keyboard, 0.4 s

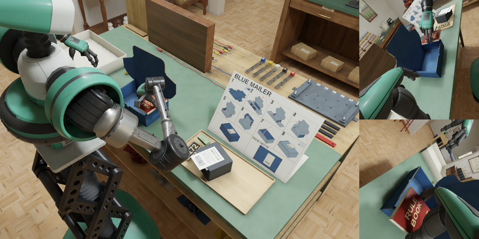R -137 899 1011, 23 94 23, -75 2 66, 86, tips 15 -3 125, 23 99 125, 6 98 125, -10 43 56, -22 42 51. L -459 806 1183, 0 100 0, -100 0 4, 96, tips 15 12 123, 24 -106 124, 6 -106 125, -10 -40 66, -22 -39 60. Base. Camera 1847, 0 71 71, 100 0 0

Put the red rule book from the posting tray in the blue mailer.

R> a68 f10 w72 e1 x15
